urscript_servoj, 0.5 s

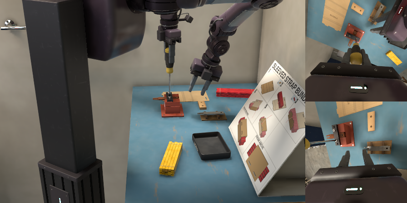R joints 90 43 -123 98 -40 9 -68, 463 -131 118, -1 38 -92, 53 -78 -33, 40. L joints 103 7 -111 93 -70 11 142, 443 -20 235, 0 0 -100, -56 -83 0, 29. Torso joints 909. Base. Camera -843 -795 707, 76 51 -40, 55 -84 -2
servoj([1.5673, 0.7542, -2.1388, 1.7042, -0.6955, 0.1632, -1.1856]) # right
rq_move(163) # right
servoj([1.7939, 0.1281, -1.9341, 1.6304, -1.2225, 0.1988, 2.4731]) # left
rq_move(188) # left
set_torso([0.909])
set_base([0.000, 0.000, 0.0000])

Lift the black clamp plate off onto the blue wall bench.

servoj([1.5654, 0.7541, -2.1396, 1.7045, -0.6937, 0.1608, -1.1862]) # right
servoj([1.8491, 0.1138, -1.9779, 1.6484, -1.1765, 0.2463, 2.1937]) # left
rq_move(255) # left
set_torso([0.911])
set_base([0.000, 0.000, 0.0001])
